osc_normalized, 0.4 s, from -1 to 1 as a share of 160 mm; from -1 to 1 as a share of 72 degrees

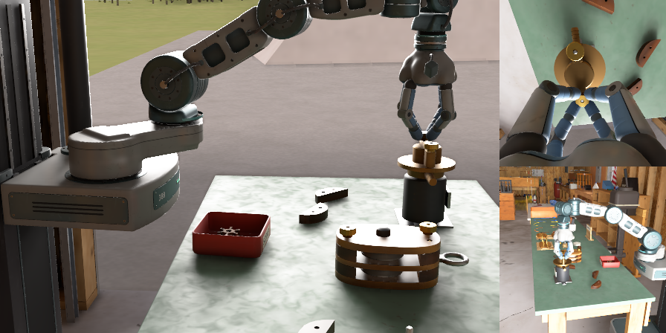R 666 132 167, -1 0 -100, -68 73 1, 17, tips 0 -18 154, 17 0 155, 0 18 155, -19 0 155. Base. Camera 549 -1212 449, -16 95 -26, 99 17 0

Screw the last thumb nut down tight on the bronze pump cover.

[-0.001, 0.000, -0.001, 0.002, -0.003, -0.694, 0.97, 0.000, 0.000, 0.000, 0.000, 0.000, -0.006, 0.000, 0.000, 0.000, 0.000, 0.000, 0.000, 0.000, 0.000, 0.000]
